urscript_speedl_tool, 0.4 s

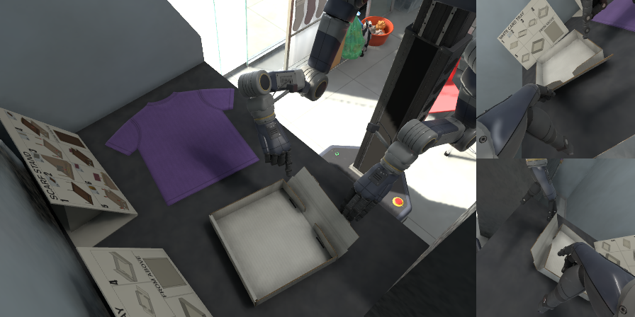R 80 858 604, 0 100 0, 45 0 -89, 72, tips 15 -12 123, 15 106 124, 6 44 75, -10 40 66, -21 39 60. L 300 901 486, -3 100 -3, 80 4 59, 96, tips 15 12 123, 21 -106 124, 4 -106 125, -12 -107 122, -28 -104 103. Base. Camera 1738, -3 82 58, 100 4 0

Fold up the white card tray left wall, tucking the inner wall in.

speedl(in_tool([0.000, 0.000, 0.000, 0.00, 0.00, 0.00]), a=5) # right
rq_move(64) # right
set_thumb([0.000, 0.000, 0.000]) # right
set_index([0.000, 0.000, 0.000]) # right
set_middle([0.000, 0.000, 0.000]) # right
set_ring([0.000, 0.000, 0.000]) # right
set_little([0.000, 0.000, 0.000]) # right
speedl(in_tool([0.005, 0.066, -0.004, 0.00, 0.00, 0.00]), a=5) # left
rq_move(0) # left
set_thumb([0.000, 0.000, 0.000]) # left
set_index([0.000, 0.000, 0.000]) # left
set_middle([0.000, 0.000, 0.000]) # left
set_ring([0.000, 0.000, 0.000]) # left
set_little([0.000, 0.000, 0.000]) # left
set_base([0.066, 0.000, 0.000])
